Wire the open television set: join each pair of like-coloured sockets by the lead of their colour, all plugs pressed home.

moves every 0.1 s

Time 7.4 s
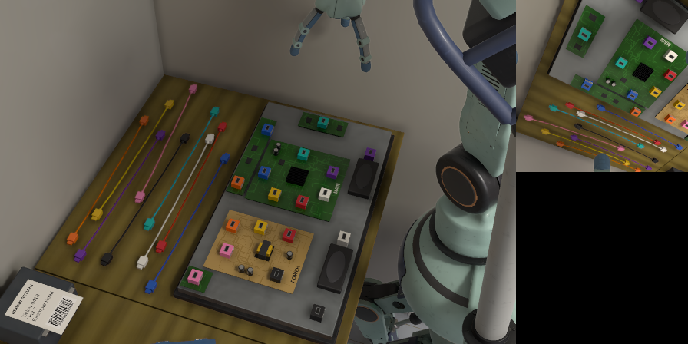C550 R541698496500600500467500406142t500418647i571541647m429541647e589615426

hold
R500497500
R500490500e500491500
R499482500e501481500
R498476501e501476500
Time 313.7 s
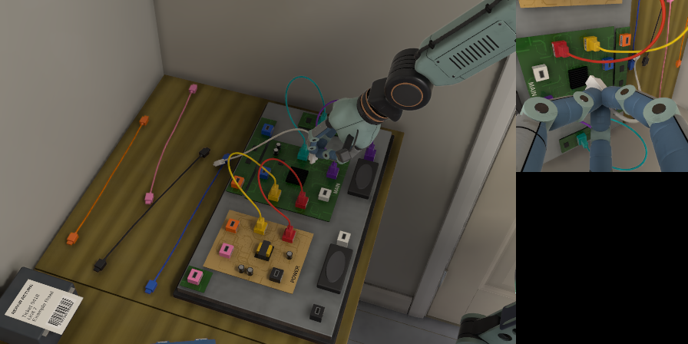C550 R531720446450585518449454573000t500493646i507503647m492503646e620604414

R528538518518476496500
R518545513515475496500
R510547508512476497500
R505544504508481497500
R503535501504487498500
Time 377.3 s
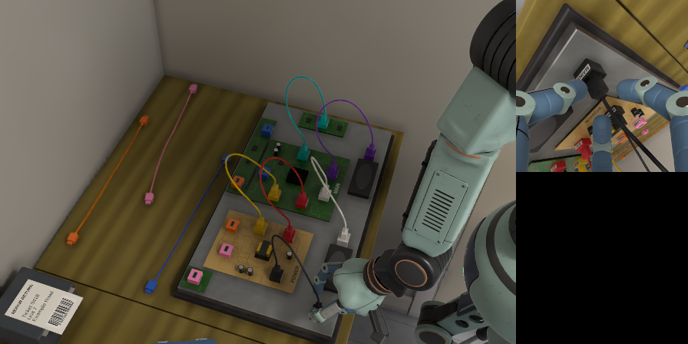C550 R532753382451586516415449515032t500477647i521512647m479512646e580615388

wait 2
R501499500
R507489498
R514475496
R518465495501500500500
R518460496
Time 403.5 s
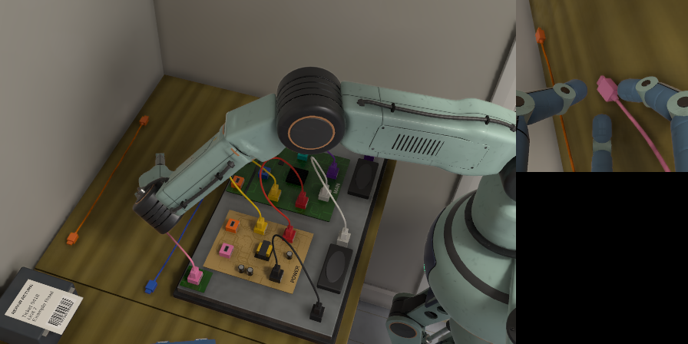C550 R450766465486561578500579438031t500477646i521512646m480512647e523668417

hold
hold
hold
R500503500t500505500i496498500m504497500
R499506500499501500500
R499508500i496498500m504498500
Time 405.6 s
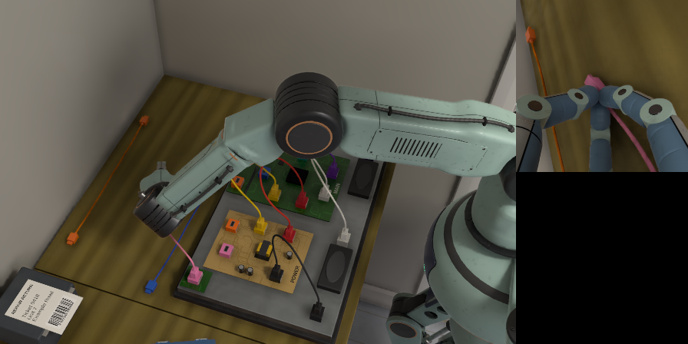C550 R451769465487562578499578438003t500488647i506502647m491503648e523670418

R500485500
R500483500
R500489500
hold
hold
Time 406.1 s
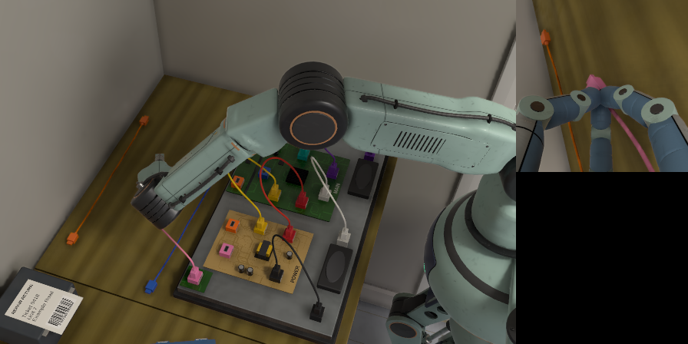C550 R450763465486562578499578438000t500491646i506502647m493503647e524665418

hold
R506492493497498494500
R511484485492496488500
R515482480488493484500
R517486478485491480500
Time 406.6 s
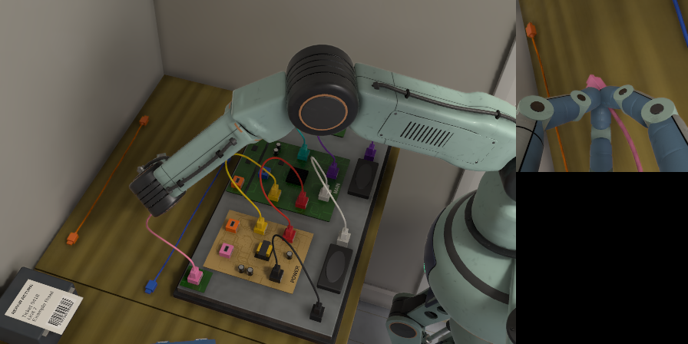C550 R456757458493573568519568429000t500491646i506502647m493503647e526657417

R517487476484490479500
R518488476483490479500
R519489475481489480500
R519489475480488480500
R519488475479487481500
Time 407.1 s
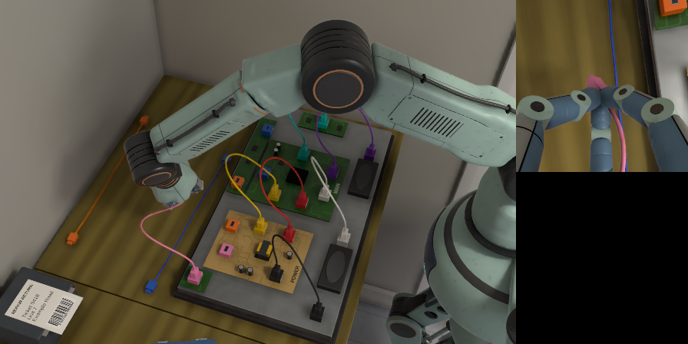C550 R466751444513590541555528421000t500491646i506502647m493503647e531647418

R519488474478486482500
R519489474476486482500
R519490474476486484500
R520491474475486485500
R520491474475487486500
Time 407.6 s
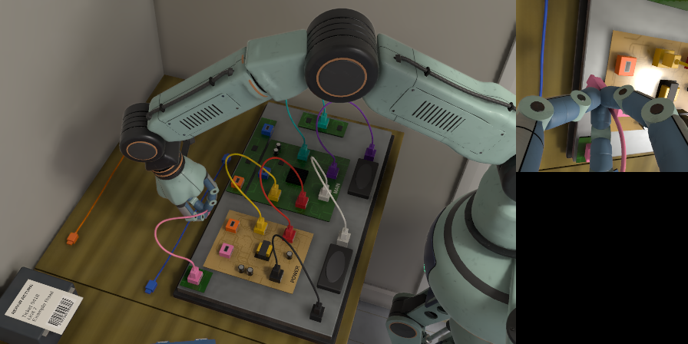C550 R478746428534594506575477438000t500491646i506502647m493503647e533644421

R520493474475487488500
R519496476475487490500
R514504481480490492500
R509512488486494494500
R505511494492497497500
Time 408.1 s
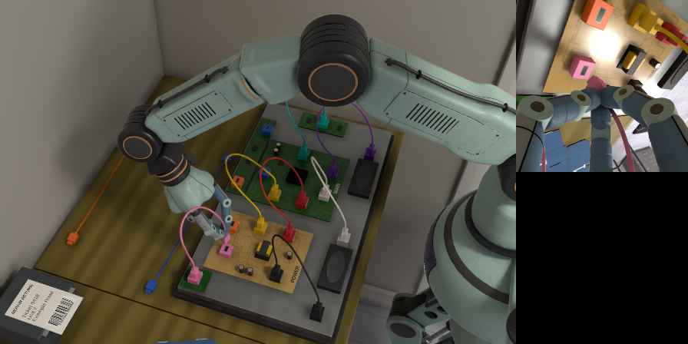C550 R486746418548586483579449465000t500491646i506502647m493503647e531649424

hold
hold
hold
hold
R500487500504507503500
R501474500508513506500
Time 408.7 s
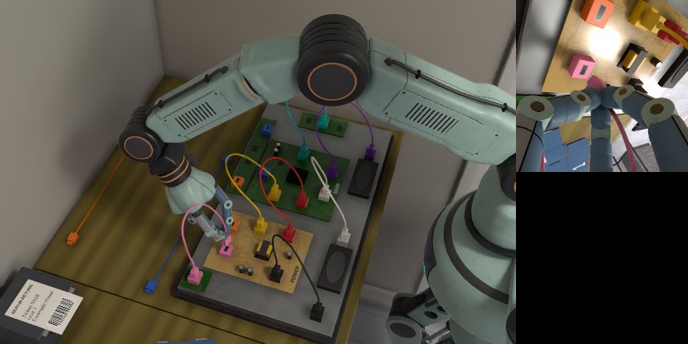C550 R486747417549585481578448466000t500491646i506502647m493503647e532647424

R502468500511519508500
R502469500512524509500
R502468500511526511500
R502468500510526511500
R502468500508526512500
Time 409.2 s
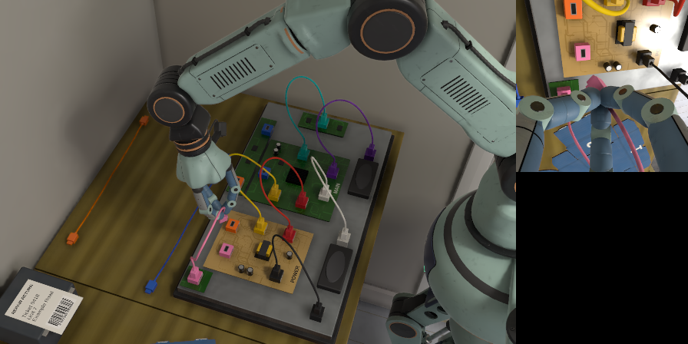C550 R486730418525595484563471428000t500491646i506502647m493503647e548624422

R502469499507526512500
R503469499505527513500
R503469499503527513500
R503469500501527513500
R502470500500527513500
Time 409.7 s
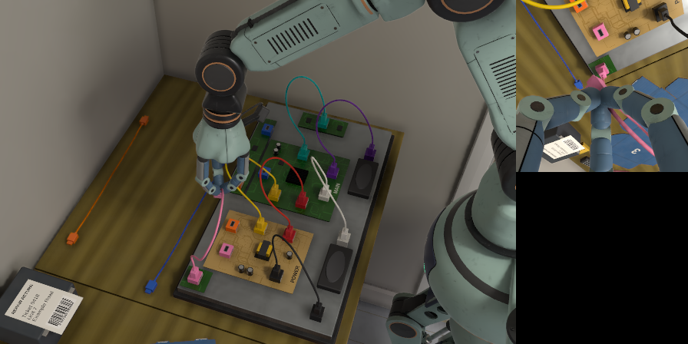C550 R487711417491599489519490402000t500491646i506502647m493503647e569608420

R503470499498527514500
R505472499496527514500
R507487499495527511500
R508505499493527507500
R505521499492528505500
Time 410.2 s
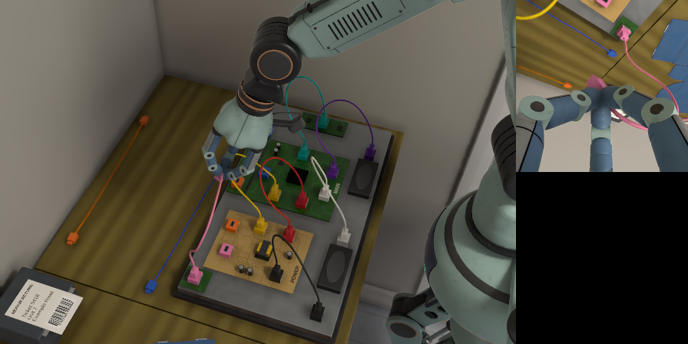C550 R489702417465594493470482406000t500491646i506502647m493503647e586600419

R503531500491529503500
R502535500490528502500
R502536500489528502500
R502536500489528502500
R501535500489528503500
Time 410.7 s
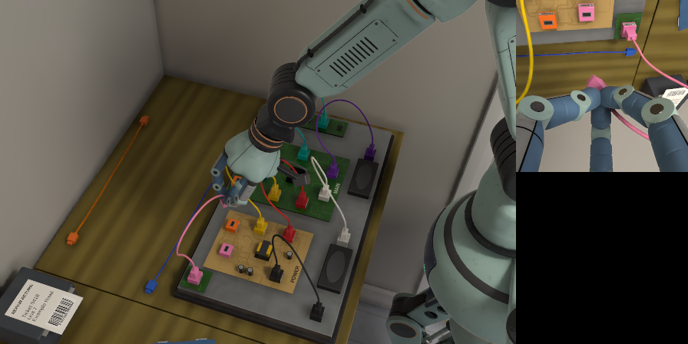C550 R490721417458591496428465440000t500491646i506502647m493503647e579603419

R501535500489528503500
R501535500488528503500
R501535500488527504500
R501534500489525503500
R500530499490519502500
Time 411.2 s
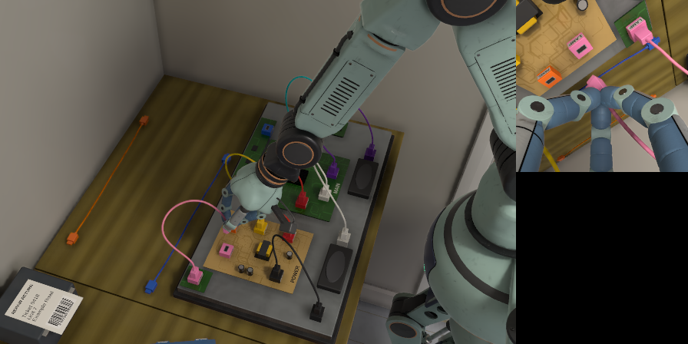C550 R490740417452588500413452491000t500491646i506502647m493503647e565610419

R500525498493513501500
R501515499496507500500
hold
R500500500
hold
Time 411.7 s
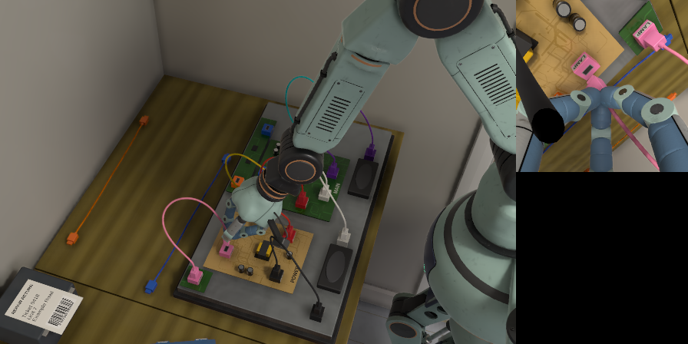C550 R490747417452588500413452505000t500491646i506502647m493503647e559614419

R500500500
hold
R500501500500501500500
R499504499500505501500
R499508498501509502500
R499508499
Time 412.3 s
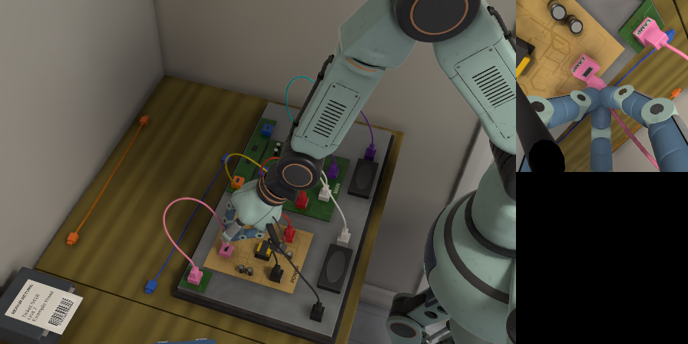C550 R489749416451587503414450511000t500491646i506502647m493503647e557616417

R500506500
hold
R500501500500501500500
hold
hold
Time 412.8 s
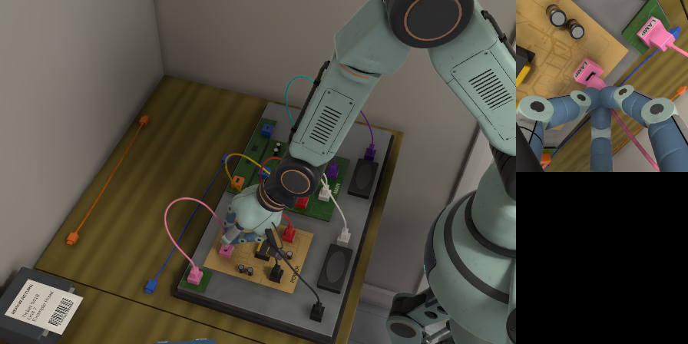C550 R489751416450587505414450513000t500491646i506502647m493503647e556617417

hold
R500500501
R500501501500501500500
R499502500
R499503500
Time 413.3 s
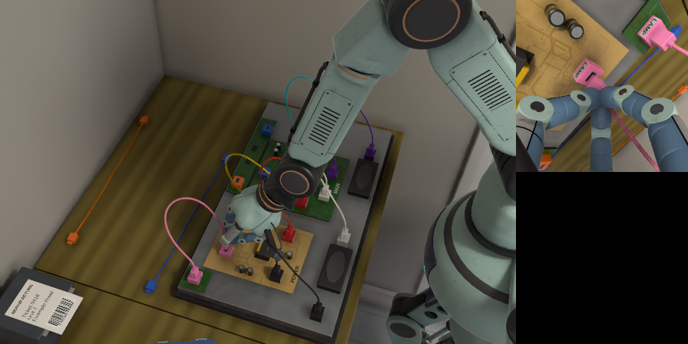C550 R489751417450587505414450514000t500491646i506502647m493503647e555617417

R500504500
R501505500
R502507500500500500500
R502510499
R502513499
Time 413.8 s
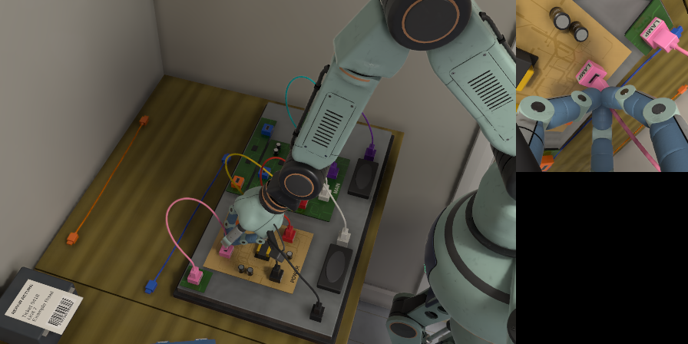C550 R490752417449586505415449514000t500492645i507503646m493504647e555617417

R501515500
R500517500
R498519500
R497518500i490496496
Ri490497497
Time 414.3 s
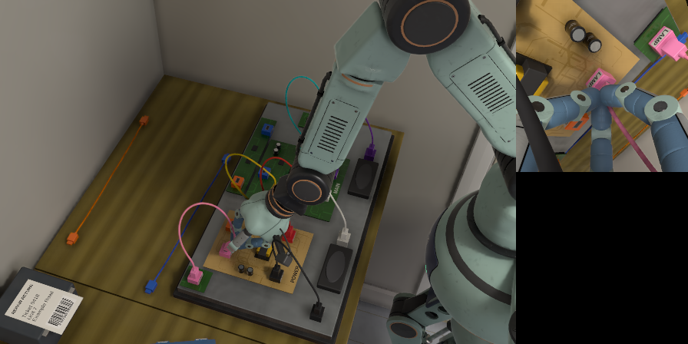C550 R493754416449586505415449513000t500491645i509501645m495502645e554618416

Ri490498497
hold
hold
hold
hold
hold
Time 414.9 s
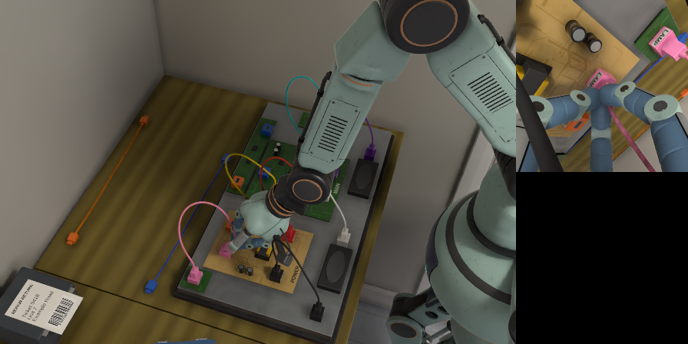C550 R493754416449586505415449514000t500491646i509500645m495502645e554618416

R491510503
R490506503
R490503503
R490501503
R492501502
